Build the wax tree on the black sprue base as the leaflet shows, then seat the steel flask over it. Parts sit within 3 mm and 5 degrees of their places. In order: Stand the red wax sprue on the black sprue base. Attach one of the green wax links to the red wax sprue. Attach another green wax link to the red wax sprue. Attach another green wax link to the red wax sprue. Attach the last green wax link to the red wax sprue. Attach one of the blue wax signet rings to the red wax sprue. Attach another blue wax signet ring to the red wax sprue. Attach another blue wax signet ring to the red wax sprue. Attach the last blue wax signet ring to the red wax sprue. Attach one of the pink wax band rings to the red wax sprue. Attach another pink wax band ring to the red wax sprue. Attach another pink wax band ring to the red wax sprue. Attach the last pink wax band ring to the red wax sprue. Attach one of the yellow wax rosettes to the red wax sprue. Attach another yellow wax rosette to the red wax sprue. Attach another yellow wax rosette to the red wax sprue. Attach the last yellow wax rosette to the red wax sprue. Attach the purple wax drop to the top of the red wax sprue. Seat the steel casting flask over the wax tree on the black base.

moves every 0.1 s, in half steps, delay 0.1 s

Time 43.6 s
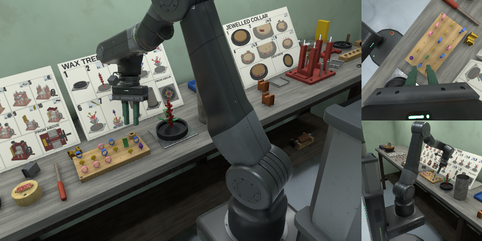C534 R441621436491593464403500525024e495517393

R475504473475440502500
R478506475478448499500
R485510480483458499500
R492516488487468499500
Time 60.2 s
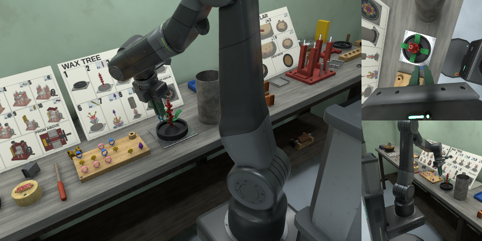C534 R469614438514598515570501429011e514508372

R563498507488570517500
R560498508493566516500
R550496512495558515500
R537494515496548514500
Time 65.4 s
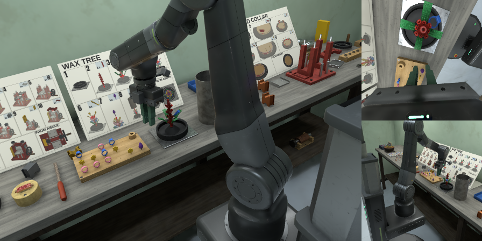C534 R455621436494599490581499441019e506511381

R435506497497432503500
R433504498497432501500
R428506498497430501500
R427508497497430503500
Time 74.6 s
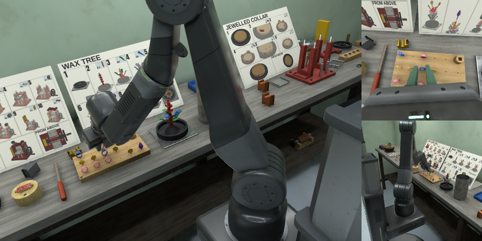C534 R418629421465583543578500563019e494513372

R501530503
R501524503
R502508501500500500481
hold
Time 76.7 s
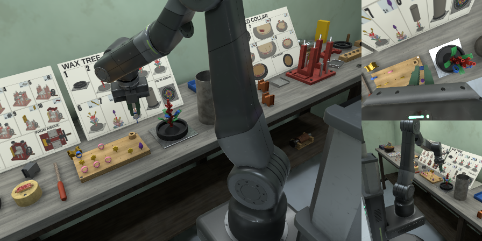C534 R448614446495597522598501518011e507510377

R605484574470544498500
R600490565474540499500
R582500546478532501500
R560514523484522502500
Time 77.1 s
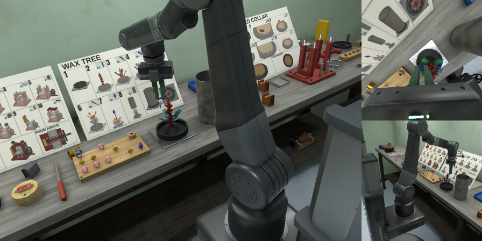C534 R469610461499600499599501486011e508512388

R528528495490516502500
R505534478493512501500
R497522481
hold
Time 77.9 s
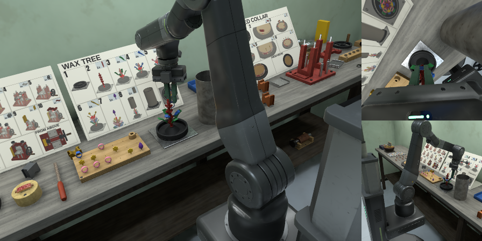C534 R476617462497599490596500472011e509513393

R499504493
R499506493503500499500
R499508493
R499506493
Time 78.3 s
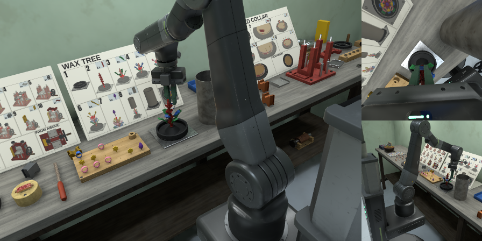C534 R476618460498600494596500472011e509512391

R499506493
R499506493
hold
R501500498
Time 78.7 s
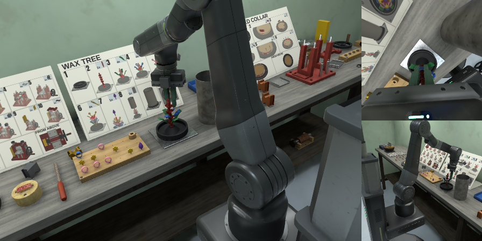C534 R476619459499600494596500472011e509512391

hold
hold
R501500498500500500510
R501500498500500500508
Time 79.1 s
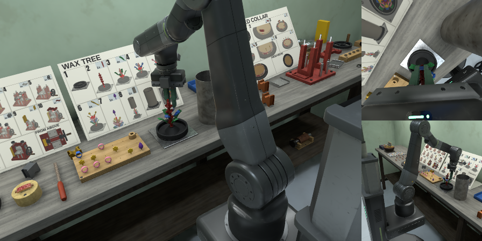C534 R476619459498600494596500472011e509512391

hold
hold
hold
hold
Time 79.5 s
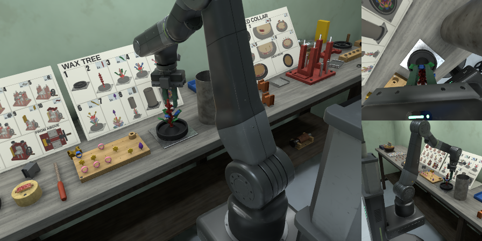C534 R476619459499600493596500472019e508512391

R504490506
R506474520500498500500
R499464522502496501500
R482468511503494499500
R456480491503490499500
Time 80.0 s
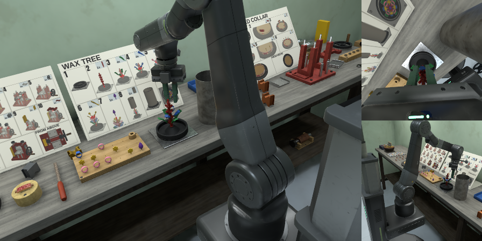C534 R476615462498600494596500474019e509512391

R427494471505486498500
R407504453507482499500
R396510444509480500500
R394512443509478500500
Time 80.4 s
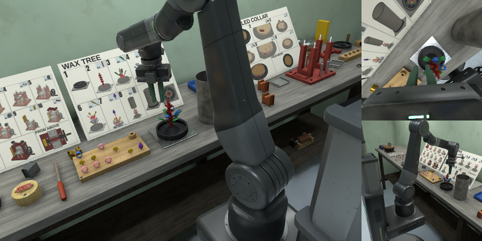C534 R462613457500600497599499483019e505513388

R395514441509476500500
R395516441510474502500
R396516440510474502500
R396516440510474502500
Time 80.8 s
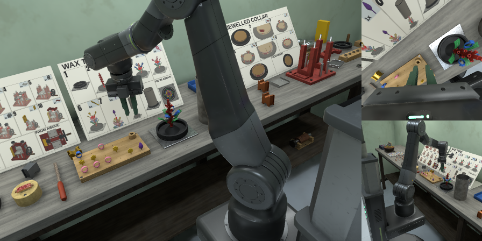C534 R439616445501600505600499501019e496514384

R393518441510474502500
R395518441509476504500
R396518440509478504500
R403520443507480503500
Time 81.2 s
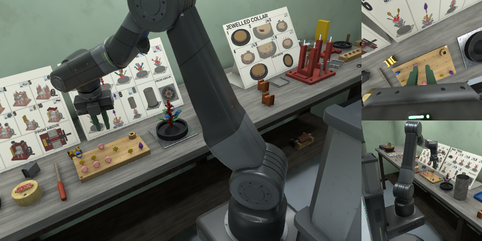C534 R416620432498599512598500519019e484518380

R413520450505484502500
R439524466503488503500
R471530482501492503500
R494528495501496503500
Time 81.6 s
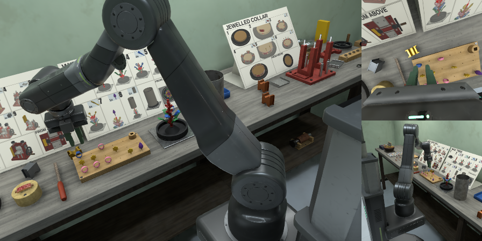C534 R397625422495599516595499531019e473523377

hold
R503502499
hold
hold
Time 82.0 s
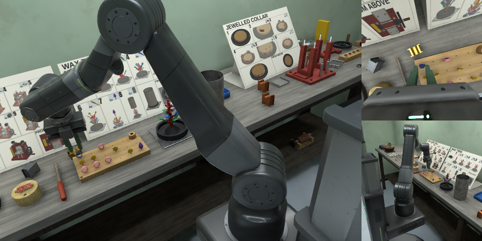C534 R396629421494598516594500533019e471524377

hold
hold
hold
R504496500
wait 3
R502516501
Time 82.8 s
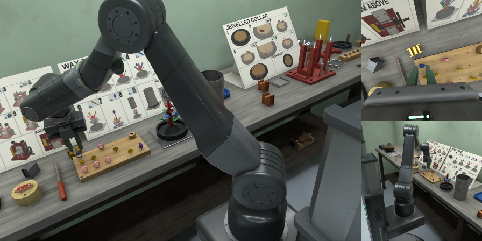C534 R397629421494598516594500533019e472524377

R502532501
R502526501
R501506498500500500481
hold
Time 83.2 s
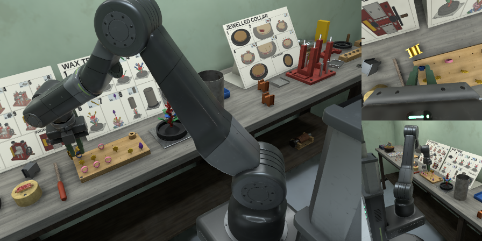C534 R396634421494598516594500533019e470526377

R503498499
hold
R502496501
R502480501
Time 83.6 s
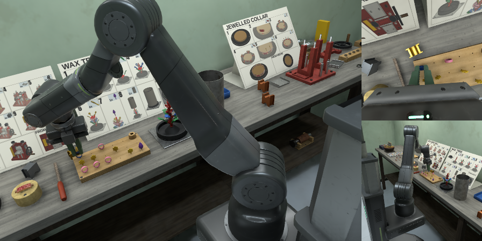C534 R396633421494599516594500533011e469526377

R505462502
R526456512496494500500
R548464524491488496500
R576468541484476493500
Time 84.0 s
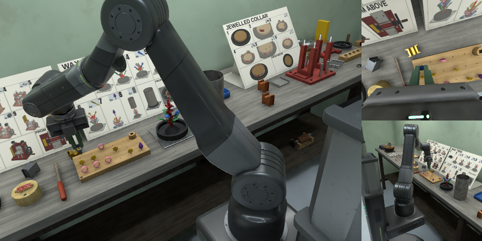C534 R400627423494599514593501536011e473523377

R595470552479466488500
R610472558472458483500
R613474560470450478500
R616474564470446473500
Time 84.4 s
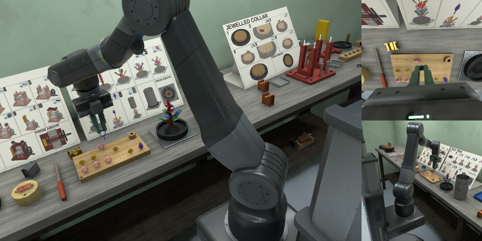C534 R420621434502600497581500559011e482520384

R619474563470444469500
R621476562474442464500
R622478560479444464500
R613480551484454467500
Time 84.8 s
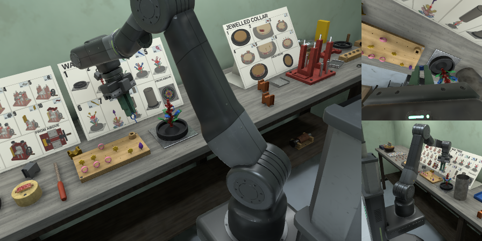C534 R445616448528594483550500587011e485522394

R598486540490464474500
R572504521495476482500
R546520505498486490500
R522516499
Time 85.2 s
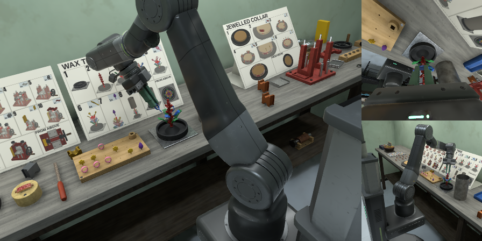C534 R463615455546587485529501596011e486522398

R508506497501498498500
hold
hold
hold
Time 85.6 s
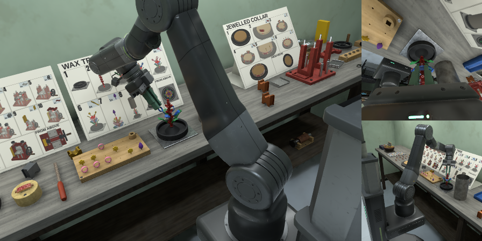C534 R464617455548587486527500596011e486522399

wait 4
R503502499
R507504499
R508504497
R508504497
R508506497
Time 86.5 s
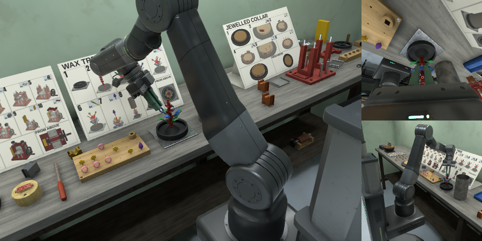C534 R465617455548587486527500596011e487522399

R508508497
R508506497
R505504498
R504502500
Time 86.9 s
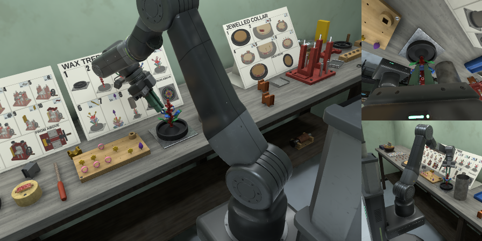C534 R466619454548587486527500596011e487522399

hold
hold
hold
R501500498500500500510
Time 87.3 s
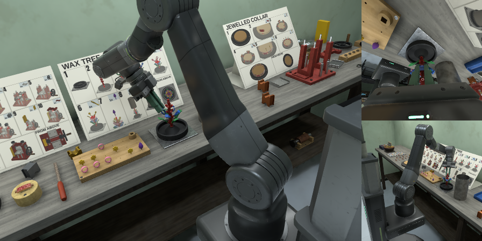C534 R467619454548587486527500596011e487522399

R501500498500500500508
hold
hold
hold
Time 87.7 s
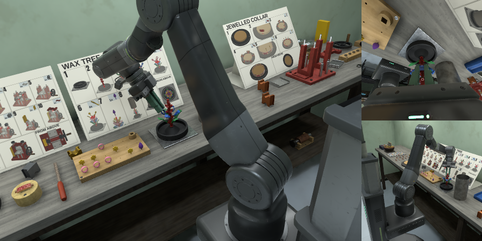C534 R467620454548587486527500596011e487522399

hold
R496490500
R483476503501502503500
R466474498500506504500
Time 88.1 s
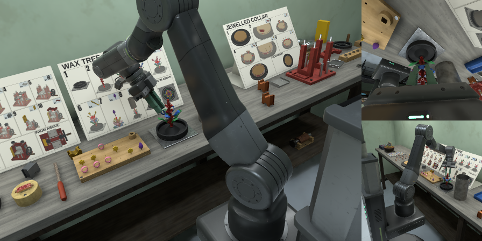C534 R466619454548587486527500596019e487522399

R448484485502514505500
R427500467505526509509
R407512453509538515500
R395518446511548520500
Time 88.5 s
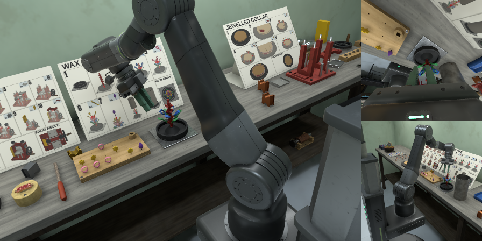C534 R455616451543589483538500593019e484523398

R392522442512554521500
R395524441515554520500
R395526441516552518500
R401524447515546516500
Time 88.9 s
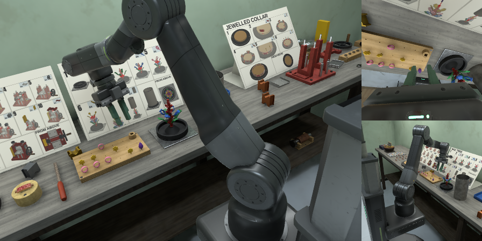C534 R432621440523595480568499573028e479524394

R415524455512536512500
R442528469509526509500
R472534483504516506500
R494528495503508503500
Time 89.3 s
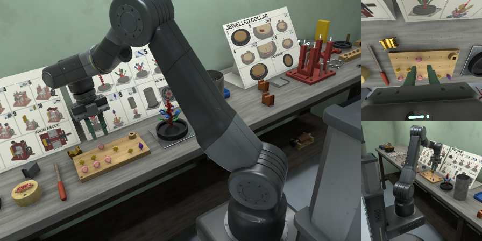C534 R414627430510598484586499552028e474526389

R503514499
hold
hold
hold
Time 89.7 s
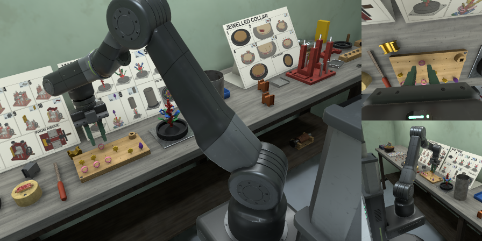C534 R413631429508599485587500549028e472527389

hold
hold
R504496500
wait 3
R502514501
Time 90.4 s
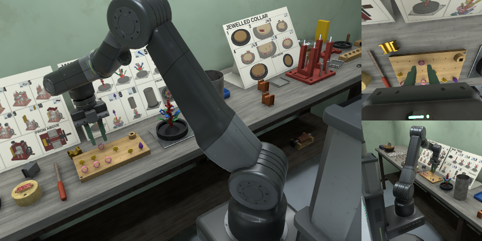C534 R414630430508599485587500549028e473527389

R502526501
R503528499
R503520499
R503510499
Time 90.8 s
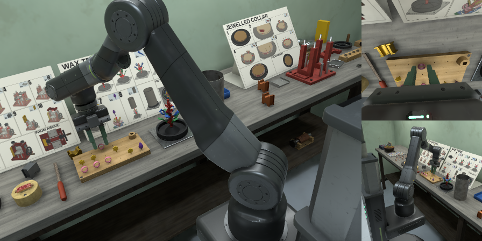C534 R414635430509598485587500549028e471528390

R503502499499500502472
hold
R503498499500500500500
hold
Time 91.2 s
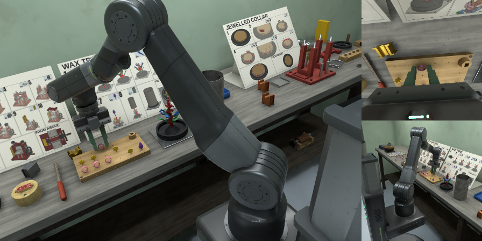C534 R414636430508598485587501548028e471528390

hold
hold
R503496499
R503480499
R506462501
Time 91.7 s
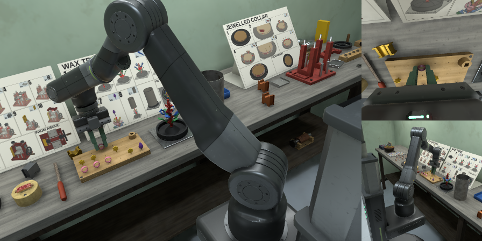C534 R414636430508598485587500549020e470529390

R526456505505500502500
R550458510510500507500
R580460512517500510500
R603460516523500513500
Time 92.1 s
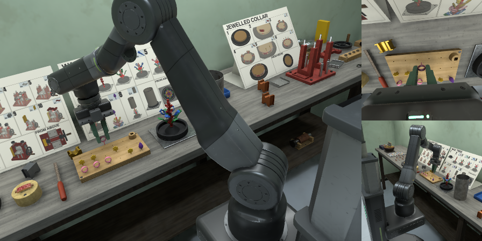C534 R419629431506599488587500549020e478523388

R614462519530500516500
R617462518534500517500
R617464518536500518500
R619464519536500518500
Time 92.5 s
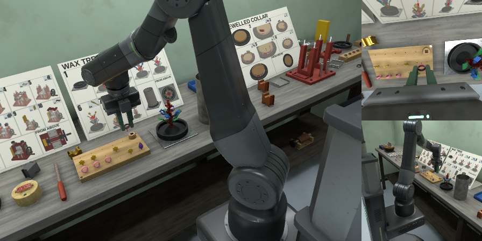C534 R441621435494599508587501549020e502511378

R618466521534500517500
R617468522532502517500
R606474524529502513500
R589480523524500511500
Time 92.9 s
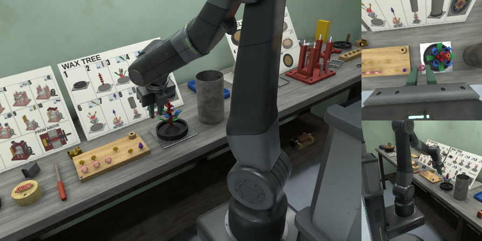C534 R466614439481593532587501549020e527506363

R551500523515500507500
R516516523507502503500
R497518516
hold
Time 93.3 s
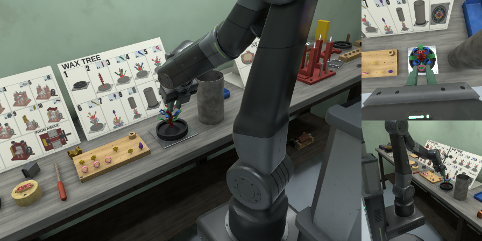C534 R478613444476587543587501549020e533507358

hold
hold
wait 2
R499500502
hold
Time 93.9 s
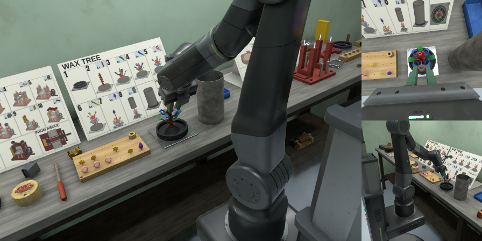C534 R478614444476587543588500548020e532506359

R499502502
hold
R500500500
hold
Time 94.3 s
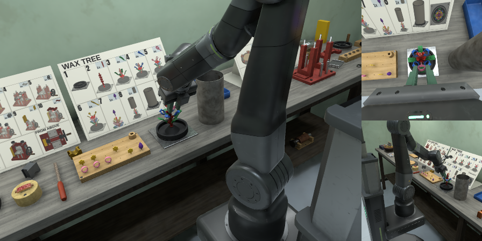C534 R478614445476587543588500548020e532506359

R497502501503500499500
R497506503503500497500
R498508505
R498506505
R498506505
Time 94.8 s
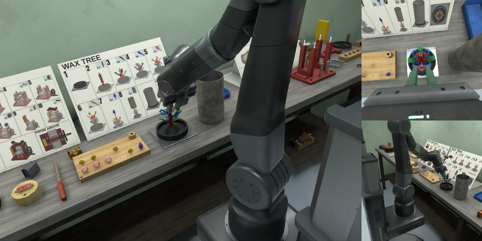C534 R477615445477587544588498548020e530506360

R498506505
R498508505
R498506504
R499504502
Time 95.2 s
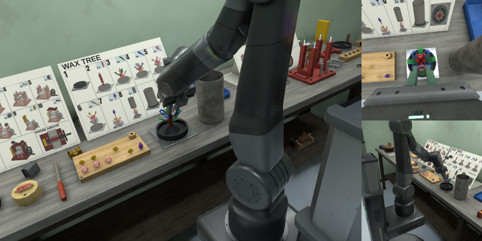C534 R477617447477587544588498548020e529506362

hold
hold
R500500500500500500510
R500500500500500500508
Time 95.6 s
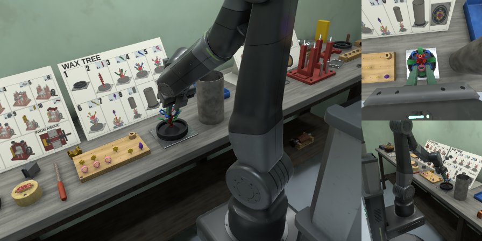C534 R477617447477586545588499548020e528506363

hold
hold
R501498498
R505486489
